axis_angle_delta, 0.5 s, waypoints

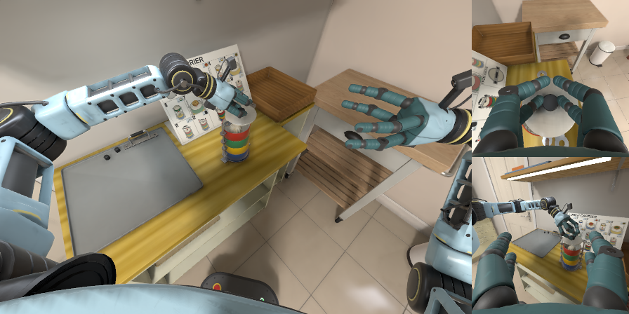R 440 -155 354, 12 99 -7, 99 -13 -3, 112, tips 19 -66 131, 19 66 131, -19 66 131, -19 -66 131. L 589 82 242, 51 -60 -62, -76 -65 1, 3, tips 19 11 128, 19 -8 127, -19 -18 130, -19 18 131. Base. Camera 128 15 566, 61 12 -78, 20 -98 0

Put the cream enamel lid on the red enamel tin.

right position: 0.0 0.0 0.0; rotation: -0.11 -0.99 -0.04 0.1
left position: 1.0 1.6 -0.6; rotation: -0.12 -0.15 -0.98 2.0; gripper: 1.3; thumb: 0.0 0.6 0.2; index: 0.0 -0.7 0.2; middle: 0.0 0.4 -0.1; ring: 0.0 -0.3 -0.1
base: 0.0 0.0 0.0
